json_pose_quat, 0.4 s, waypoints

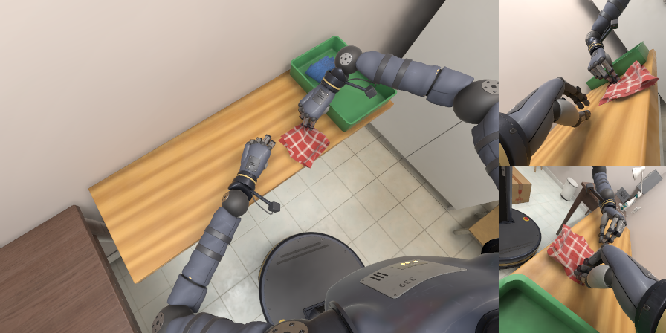R 560 -75 18, -4 7 -100, -45 89 8, 0, tips 16 45 124, 25 49 125, 6 46 125, -10 43 56, -22 42 51. L 523 84 31, 55 -48 -68, -51 45 -73, 7, tips 15 -36 125, 24 -57 125, 6 -57 125, -10 -40 66, -21 -39 59. Base. Camera 228 238 751, 33 -10 -94, -32 -95 -1
{"right": {"position": [0.560, -0.075, 0.018], "rotation": [0.010, 0.231, -0.972, -0.040], "gripper": 0.000, "thumb": [0.016, 0.045, 0.124], "index": [0.025, 0.049, 0.125], "middle": [0.006, 0.046, 0.125], "ring": [-0.010, 0.043, 0.056], "little": [-0.022, 0.042, 0.051]}, "left": {"position": [0.523, 0.084, 0.031], "rotation": [0.163, -0.377, 0.837, -0.362], "gripper": 0.007, "thumb": [0.015, -0.036, 0.125], "index": [0.024, -0.057, 0.125], "middle": [0.006, -0.057, 0.125], "ring": [-0.010, -0.040, 0.066], "little": [-0.021, -0.039, 0.059]}, "base": [0.000, 0.000, 0.000]}

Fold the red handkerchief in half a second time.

{"right": {"position": [0.560, -0.075, 0.017], "thumb": [0.016, 0.058, 0.118], "index": [0.022, 0.042, 0.122], "middle": [0.005, 0.040, 0.122], "little": [-0.021, 0.041, 0.052]}, "left": {"position": [0.519, 0.079, 0.030], "rotation": [0.164, -0.377, 0.836, -0.364], "middle": [0.006, -0.058, 0.125], "little": [-0.021, -0.039, 0.060]}}
